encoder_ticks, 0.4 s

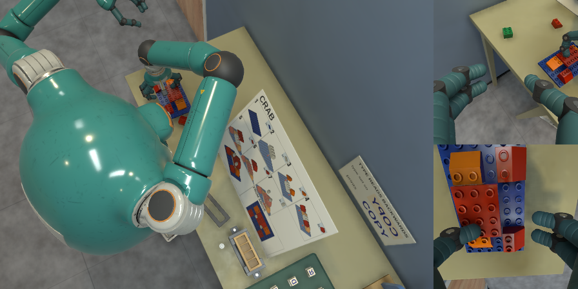R joints 119 2 -103 90 102 -57 -54, 284 162 37, 0 -1 -100, -95 33 -1, 56, tips 0 -36 134, 12 37 137, -12 37 137. L joints -5 60 31 118 103 -74 48, 377 364 169, 46 -62 -64, -81 -59 -1, 45, tips 0 31 146, 12 -31 146, -12 -30 147. Torso joints 466. Base. Camera 37 -369 1130, 22 23 -95, 73 -68 0
3405,2072,875,3074,3212,1395,1429,56,0,-36,134,12,37,137,-12,37,137,1989,2730,2406,3392,3216,1204,2589,45,0,31,146,12,-31,146,-12,-30,147,466,0,0,2048

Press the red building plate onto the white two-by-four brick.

3404,2086,892,3084,3226,1386,1417,62,0,-42,138,12,37,136,-12,37,137,1989,2731,2408,3394,3217,1204,2590,45,0,31,146,12,-31,146,-12,-30,147,466,0,0,2048
